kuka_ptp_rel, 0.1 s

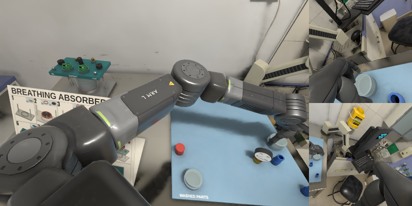R joints 122 65 -60 94 89 -115 28, 366 -388 483, 0 0 -100, 100 0 0, 96, tips 15 -12 123, 21 106 124, 4 106 125, -13 107 122, -28 104 102. L joints 87 -2 -103 57 71 -46 41, 594 -113 48, 0 0 -100, -87 49 0, 50, tips 16 -3 125, 15 -91 126, 6 -43 74, -10 -40 66, -22 -39 59. Torso joints 375. Base. Head 41 45. Camera 55 51 547, 53 47 -71, 66 -75 0

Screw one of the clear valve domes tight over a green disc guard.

R: PTP_REL {A1 -0.12, A2 0.13, A3 0.00, A4 0.20, A5 0.04, A6 0.10, A7 0.07}
L: PTP_REL {A1 -0.37, A2 0.01, A3 0.29, A4 -0.15, A5 -0.38, A6 -0.01, A7 -0.14}
L: GRIP(45.0)
SET_torso({t1 0.9})
